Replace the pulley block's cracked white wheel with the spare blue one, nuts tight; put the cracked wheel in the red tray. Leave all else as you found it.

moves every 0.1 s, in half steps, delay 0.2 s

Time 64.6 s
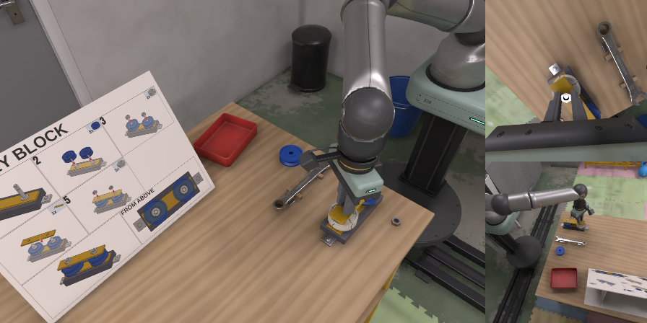C546 R541648357500600500464500593016e564578444

R500496500500492500500
hold
hold
R501486502
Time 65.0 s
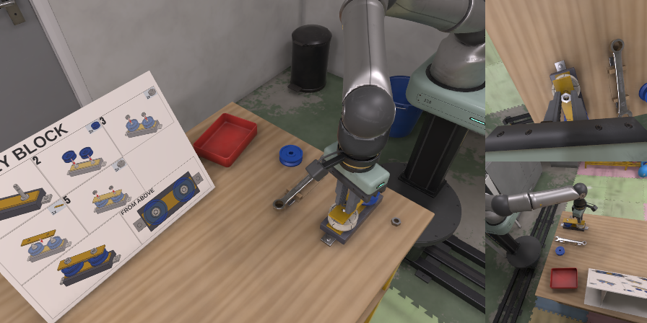C546 R541647357500600500444500583016e564578444

R502472499e501496502
R509470493500496500500e503496497
R514480484500492500500
R529498471500488500500
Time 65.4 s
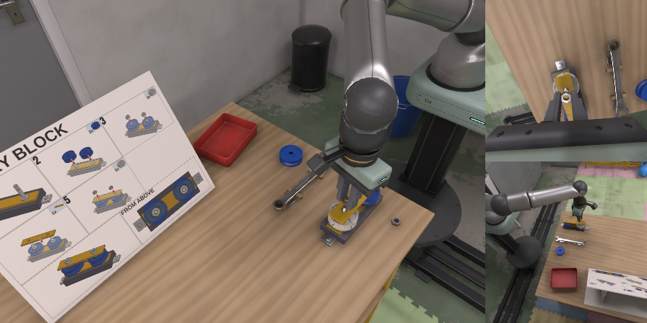C546 R541643357500600500444500583016e564578445

R542524459500484500500
R549560453500484500500
R547584453500484500500
R534584465500486500500
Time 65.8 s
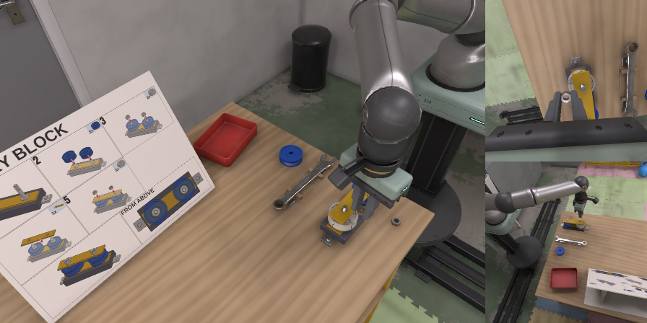C546 R549646350500600500436500577016e566578440

R521568479498492501500e495538481
R508544491498496501500
R503530497
R502516499
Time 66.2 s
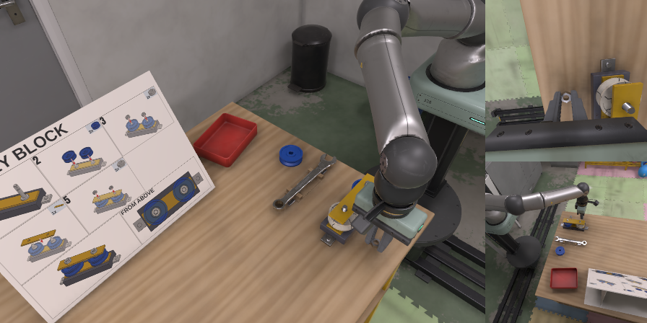C546 R555662344500600500430500571016e566587432

R500506500500500500514
hold
hold
hold
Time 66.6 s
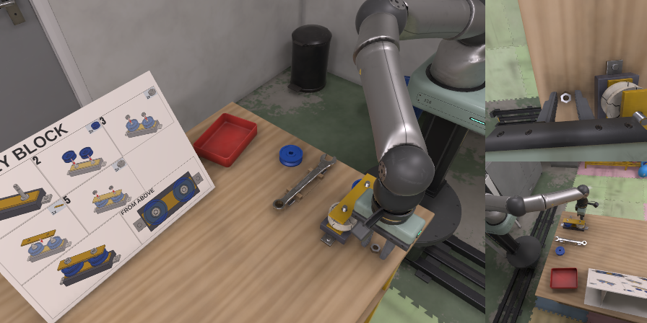C546 R555665343500600500429500571030e565589432

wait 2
R500482500
R499460502498500501500
R496434507491500507500
R491420513484500517520e500438550
R484418523471500531500e499420584
